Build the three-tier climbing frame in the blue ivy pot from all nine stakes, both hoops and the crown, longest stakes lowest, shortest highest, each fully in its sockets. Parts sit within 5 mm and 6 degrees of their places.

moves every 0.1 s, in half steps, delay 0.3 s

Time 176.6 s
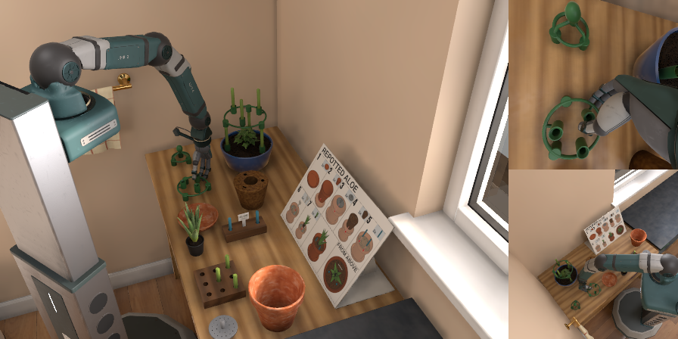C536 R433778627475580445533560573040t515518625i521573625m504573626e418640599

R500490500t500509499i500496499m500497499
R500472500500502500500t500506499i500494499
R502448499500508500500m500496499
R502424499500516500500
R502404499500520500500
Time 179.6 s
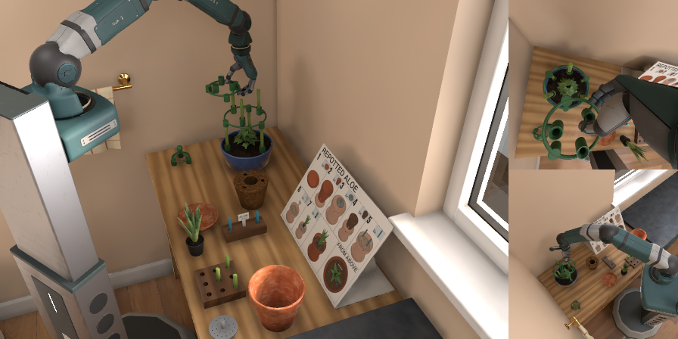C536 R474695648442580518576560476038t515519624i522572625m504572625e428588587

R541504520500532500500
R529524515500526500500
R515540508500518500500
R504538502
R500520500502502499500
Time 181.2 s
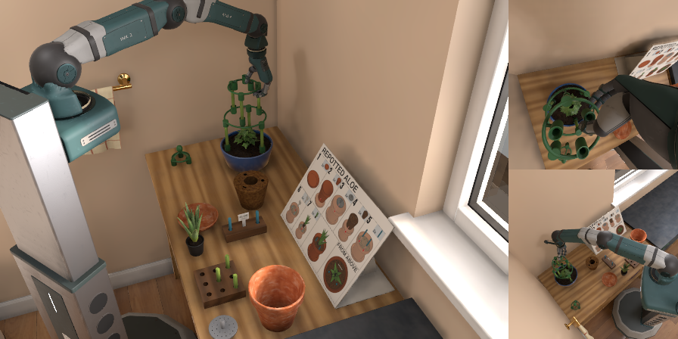C536 R487702655452580537563560450038t515519624i522572625m504572625e434609589

hold
hold
hold
hold
R502500499t500503500i500498500m500498500
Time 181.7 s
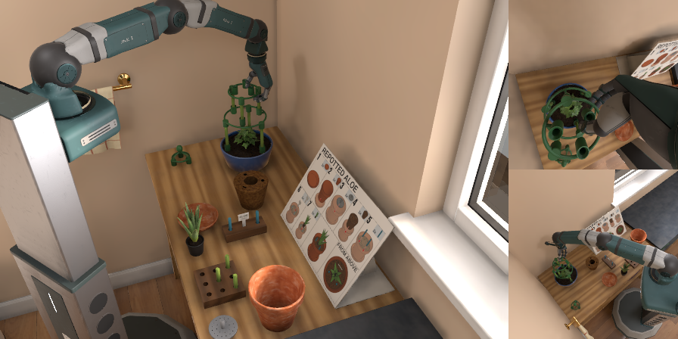C536 R487706655452580537563560450038t515519624i522572625m504572625e434612589

Rt501500500i500499500m500499500
R502498499t500498500i500502500m500502500
R502498499t500496500i500504500m500505500
R503498497t500492500i500510500m500511500
R500498497m500509500
R502492499t500496500
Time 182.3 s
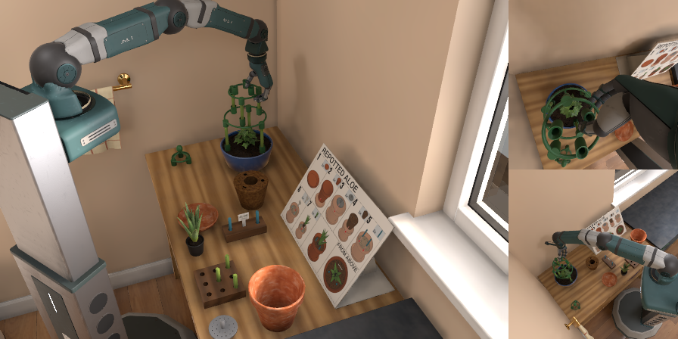C536 R488706655452580537563560451041t516517624i522574625m504573625e434612589

R500484500
R500468500
R499452498
R499446498
R500450500
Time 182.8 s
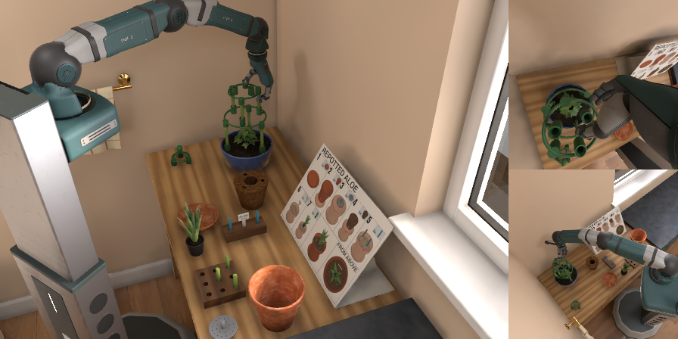C536 R488703655452580537563560450057t515511624i522583625m504583625e434611589

R501470502
hold
R500500500
hold
hold
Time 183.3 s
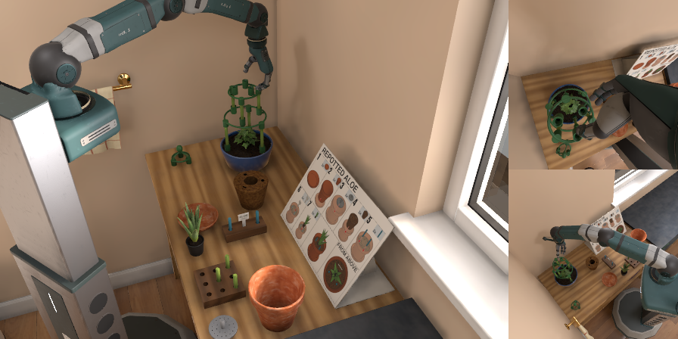C536 R488693655452580537563560450057t515511624i522583625m504583625e433602588

R497512471502498499500t500508500i500494500m500494500
R495524441505492496500t500514500i500488500m500488500
R490534414506488492500i500488500m500488500
R488540400508488491500t500511500i500489500m500488500
R487542395507488489500t500502500i499498500m500499500
R488544394505486490500t500501500i500496500m500496500
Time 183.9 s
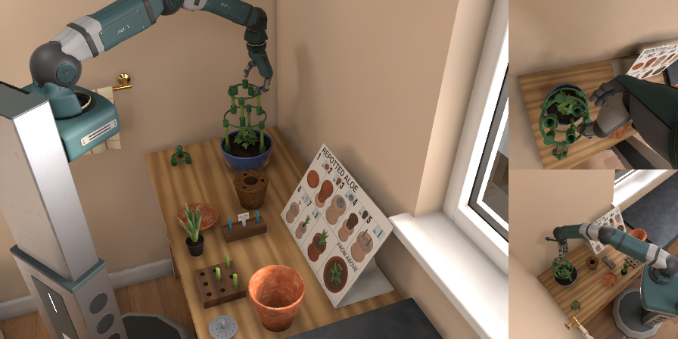C536 R487695649452580537565560453046t515517624i522578625m504578625e433596586

R488544394504488489500i500499500m500499500
R488544394504488489500t500504499i500496499m500496499
R488542394502490487500t500501500i500499500m500499500
R488542394502490487500t500505499i500497499m500498499
R488544394501492486500t499500500i500501500m500500501
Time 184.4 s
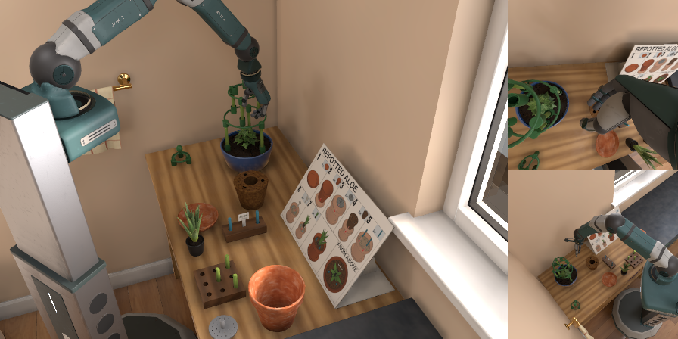C536 R485707622456582536575555465028t516525624i521568625m504568625e436582575

R488544394500492487500t500504500i500498500m500498500
R487544393498494486500t500499500i500501500m500501500
R488544394498496486500t500504499i500497500m500498499
R488544394497496487500t500498500i500501500m500501500
R487544393495496485500t500498501i500501501
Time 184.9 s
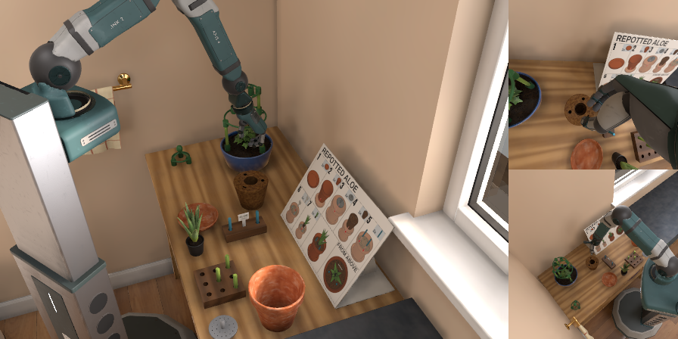C536 R482719594463587534584546473023t515528624i521566625m504566625e441580563

R487544393495498485500
R487544393493498485500
R487544393491500487500
R487542393491502487500
R488542394490502485500
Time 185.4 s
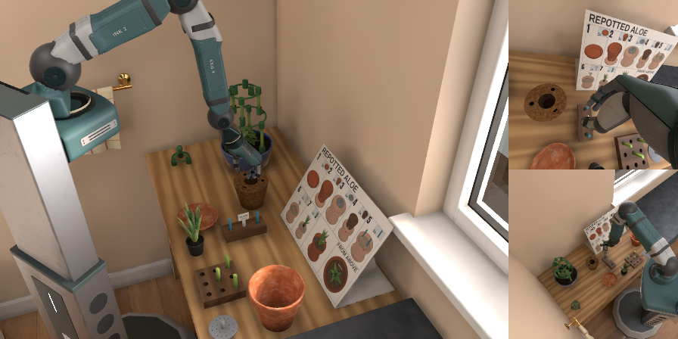C536 R479730566474592530591534475024t515527624i521566626m504566625e450586550

R487544393488502486500
R487544393487502488500
R487544393485504489500
R486544394485504489500
R486544394484504490500
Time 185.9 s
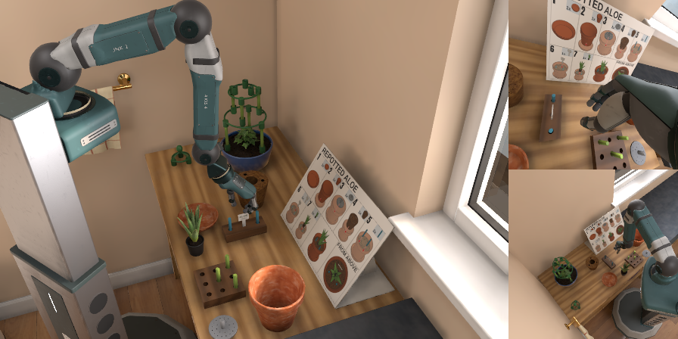C536 R476742538486596522594520472025t515527625i521566626m504567625e456598531

R487544393482504492500
R488542397482504492500
R488534413484504493500
R489526435488502495500
R496514464493502498500
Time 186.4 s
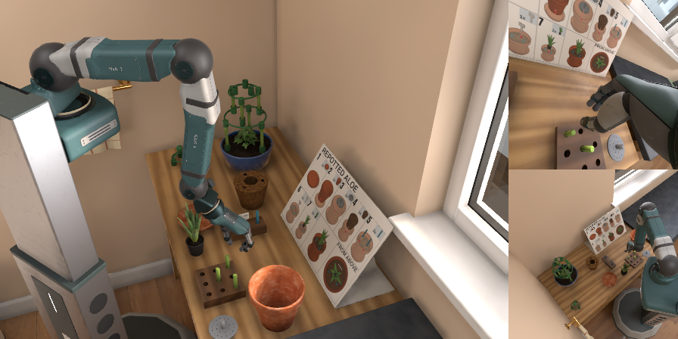C536 R474754510496600509594507467025t515527625i521566626m504567625e456612510

R498504486
hold
hold
hold
R500518500t500506500i500494500m500495500
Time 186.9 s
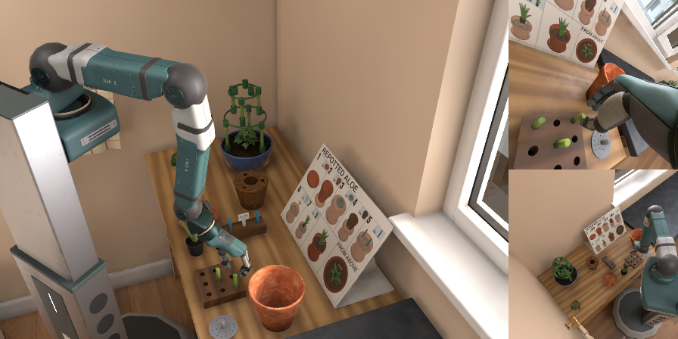C536 R473760496500600500593500464025t515527625i521566626m504567625e454619499

R500534500
R498540501t500506500i500494500m500495500
R500536500t500505500i500493500m500495500
R500522500t500505500i500494500m500495500
Rt500505500i500493500m500495500
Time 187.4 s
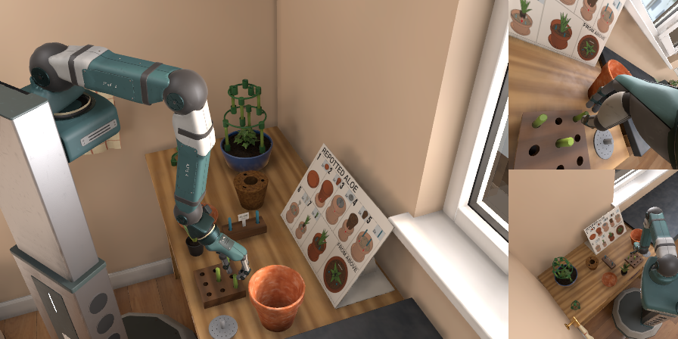C536 R472765496500600500593500464015t515532625i521561626m504562625e453623499

Rt500505500i500493499m500495500
Rt500502499i500497499m500499500
Rt500504498
R500496500t500503498m500500499
R500472500
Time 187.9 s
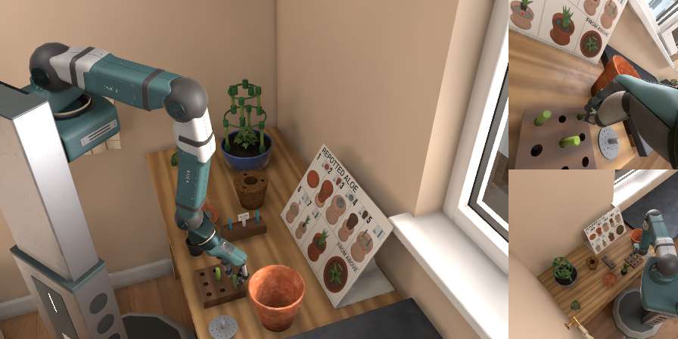C536 R472769496500600500593500464004t515536625i522553626m504557626e453628499

R500446503m500498499
R501428517499496498500
R501424536500490500500
R504436563500482500500
R505450583500476500500
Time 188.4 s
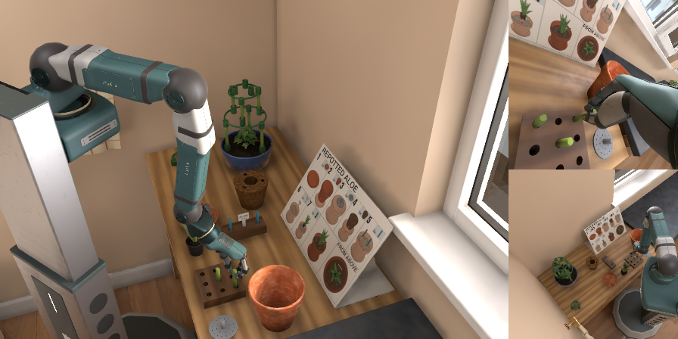C536 R472761496500600500593500465004t515537624i522554626m504558625e453622499

R505456595500474500500
R506456603500472500500
R506456605500470500500
R506456605500470500500
R506456605501472502500
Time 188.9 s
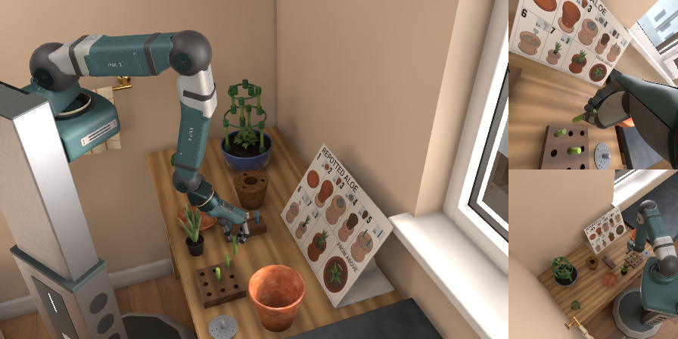C536 R473745515500600500599500483004t515537624i522554626m504558625e456607512

R506456605501472502500
R503458605500472500500
R504456607502472499500
R504456607502472499500
R504456607500472500500
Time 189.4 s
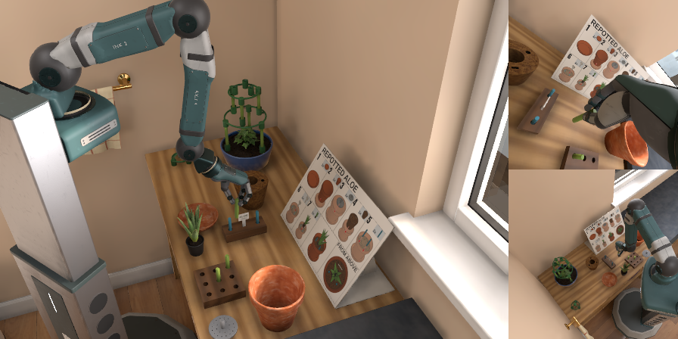C536 R474734542500600499599500510004t515537624i522554626m504558625e455594535

R504456607500474500500
R505456604501476502500
R503456605501476502500
R502456604500476500500
R503456605502478499500
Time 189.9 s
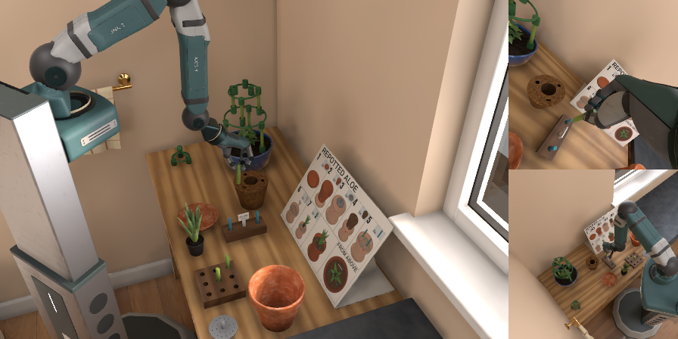C536 R475722569501600499594500535004t515537624i522554626m504558625e446582553

R503456605502480499500
R503456605500480500500
R502456604500480500500
R503456602500482500500
R503456602500484500500
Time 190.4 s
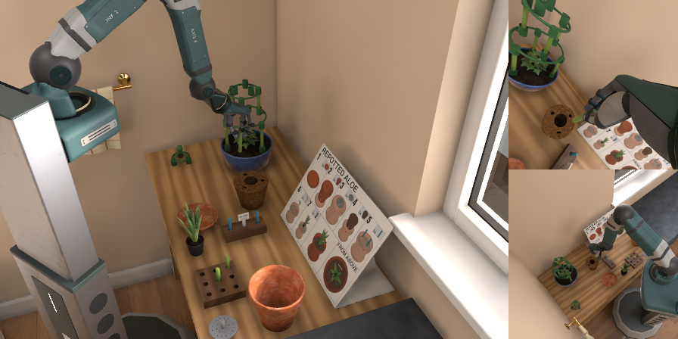C536 R476710596501600499585499553004t515537624i522554626m504558625e435573565

R502456604500484500500
R502456604502484499500
R502456604502486499500
R503456602500486500500
R503456602500486500500
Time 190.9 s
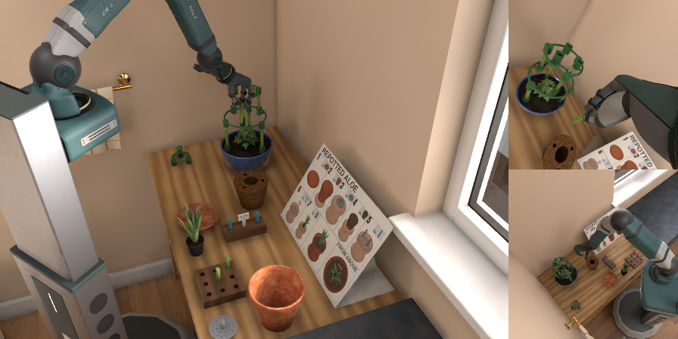C536 R477698623501600499575500566004t515537624i522554626m504558625e426569573

R502456601502488499500
R502456601502488499500
R502456601500488500500
R502460595500490500500
R504470581502492499500
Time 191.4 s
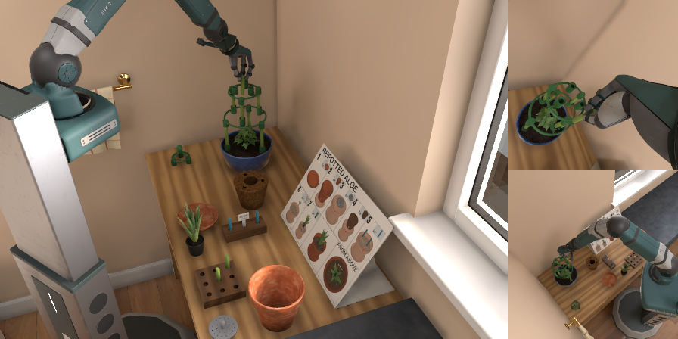C536 R478687650501600500566499575004t515537624i522554626m504558625e421570580

R501498554
R499524527502498499500
R498524510
R500508503
hold
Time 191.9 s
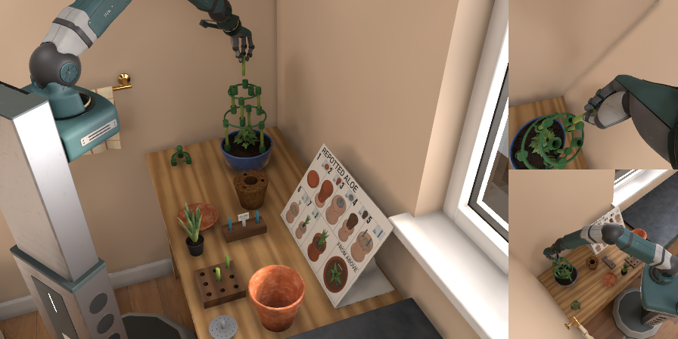C536 R479681670501600499560500580004t515537624i522554626m504558625e419577587

hold
R500500500500500500500
hold
hold
hold
R499502498500498497500
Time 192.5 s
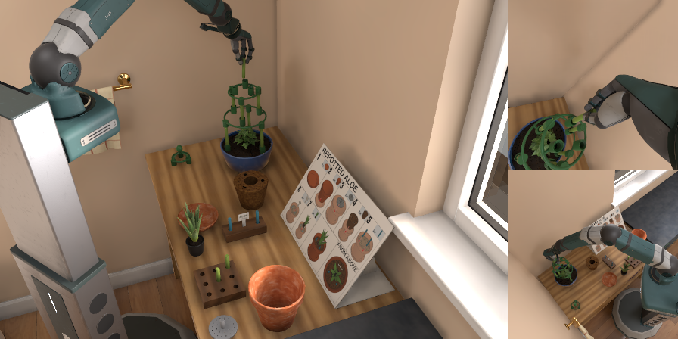C536 R479683671502600500560499580004t515537624i522554626m504558625e420579589

R499502498503496495500
R500502500502496493500
R499504498502496493500
R499506498502496493500
R499508498503496495500
R499516498
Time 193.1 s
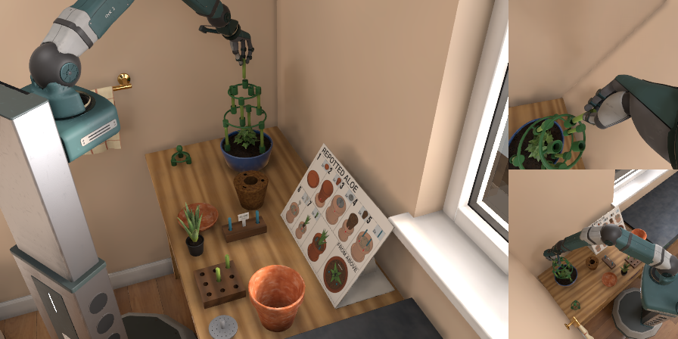C536 R479683671505600501557496582004t515537624i522554626m504558625e419579588

R500524500
R503532500
R503534500500500500500
R500524500
hold
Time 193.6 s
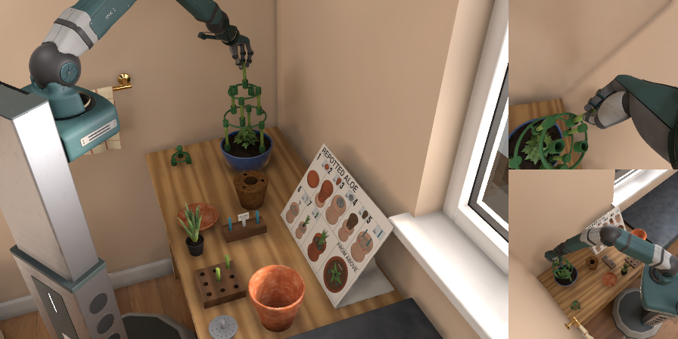C536 R479688671509600503556493583004t515537624i522554626m504558625e420580589

R499500498
hold
hold
hold
R500498500t500501500m500499500
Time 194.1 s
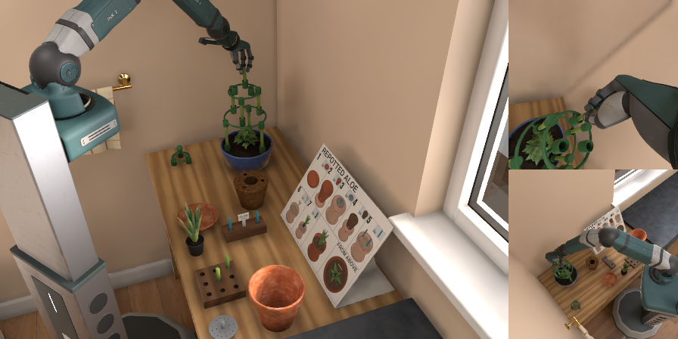C536 R479692670509600503556493583004t515537624i522554626m504558625e421583590

R500494500t500499500i500499500m500499500
R500488500t500498500i500502500m500502500
R500480500t500496500i500505500m500505500
R499460496t500491500i500515501m500510500
R498448486498502501500t500493500i500512500m500508500
R496468456497504503500m500504500
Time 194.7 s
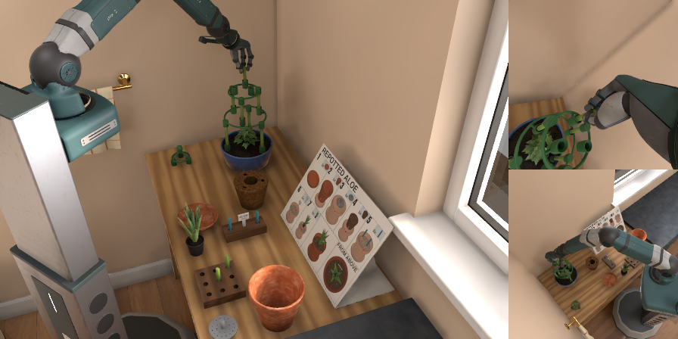C536 R479690671509600503556493583006t515535624i522554625m504558626e421582590

R493504424495508504500
R492534407497510505500
R493548403497512505500
R494552400497512505500i499499500
R492552399495512504500
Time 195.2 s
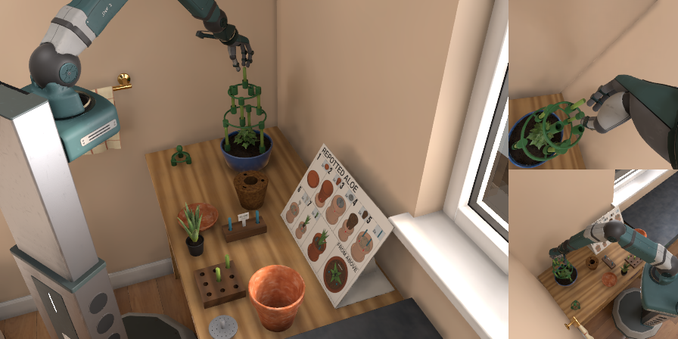C536 R478685659507600501559495581024t515528624i522567625m504567626e419573585

R492552399497514505500
R494552397497514505500
R495552399497514505500
R494552400497516505500
R494552400497516505500
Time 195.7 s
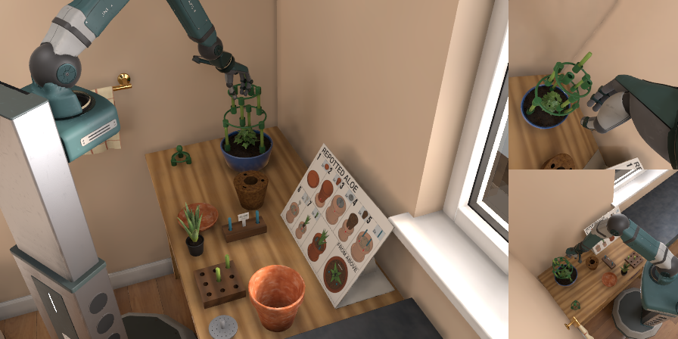C536 R476699632502600498569500573024t515527624i521566625m504566626e423571578

R494552397497516505500
R494552397497518505500
R494552397498520504500
R494552397498520504500
R494552395497522505500
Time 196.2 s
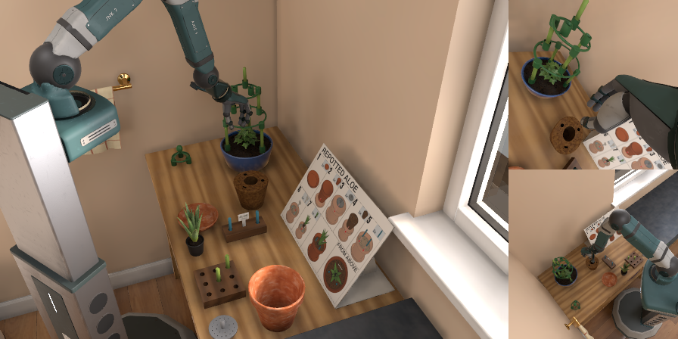C536 R473712606498600495579505561024t515527624i521566625m504566626e431574573

R495552396497522505500
R494552397498524504500
R493552396498526504500
R493552396498526504500
R494552395498526504500
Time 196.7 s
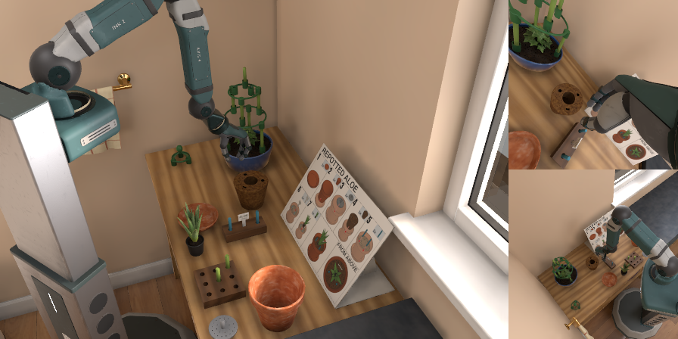C536 R471727579492600494589510544024t515527624i521566625m504566626e442582563

R494552395500528506500
R494552395500530506500
R494550395500530506500
R493552393500530506500
R491552394500530506500
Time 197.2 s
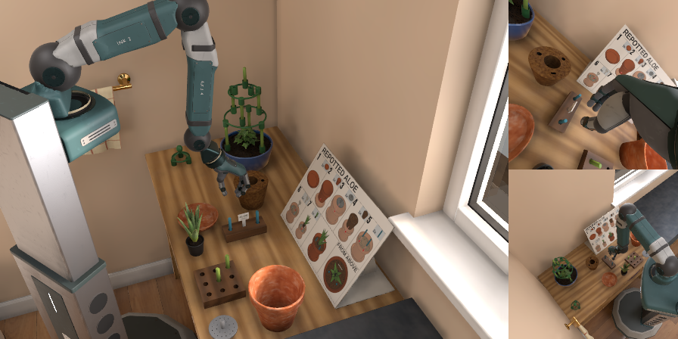C536 R469741553486599497597514520024t515527624i521566625m504566626e453595548

R490552393500532506500
R493548396500530503500
R494540413500526503500
R495530436500518503500
R496516464498510501500
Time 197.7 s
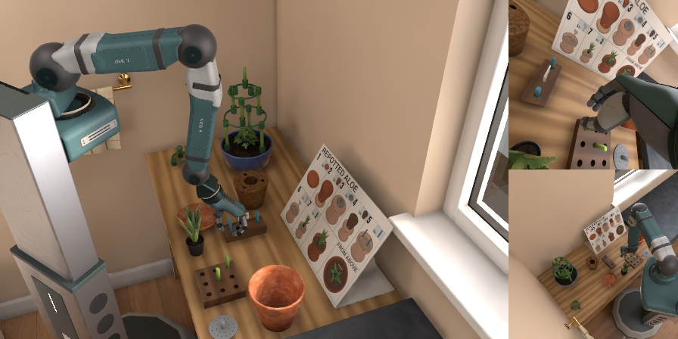C536 R467755526481598502598520492024t515527624i521566625m504566626e458608525

R497504484
hold
hold
R500500500500500500500
hold
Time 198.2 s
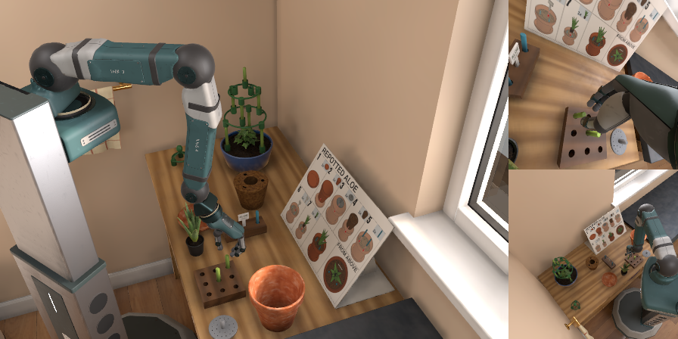C536 R466760515480598504596521481024t515527624i521566625m504566626e457614513

hold
R500516503t500504500i500495500m500494500
R498532504500498500500
R498540504t500504500i500495500m500494500
R500538503t500504500i500494500m500494500
R500524500i500495500m500494500
R500508500t500504501i500494500m500494500
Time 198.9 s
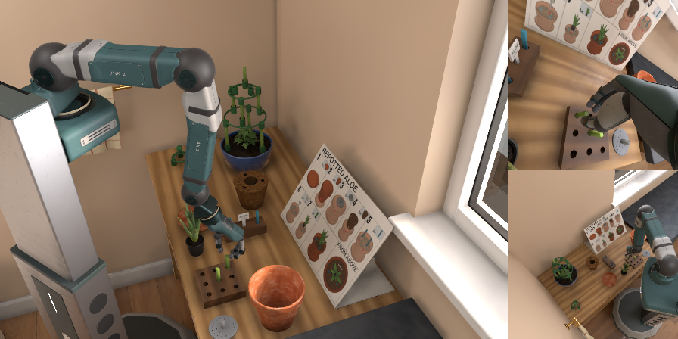C536 R466763515479598504596521481018t515530624i521563626m504562626e457618513

Rt500504500i500494499m501494499
Rt500499500i500494500m501499499
Rt500504498i500498499m500498499
R500494500t500507498i500498499m500498499
R500470500t500507498i500500498
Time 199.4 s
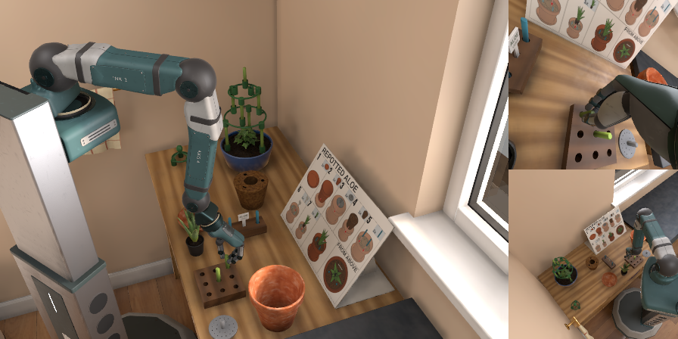C536 R466769515479598504596521482006t515534625i521555626m504555626e457623513

R500444503t500505499i500499499
R501426517500494500500
R506422537500488500500
R509430563500480500500
R513442586499474498500i500498499m500497498
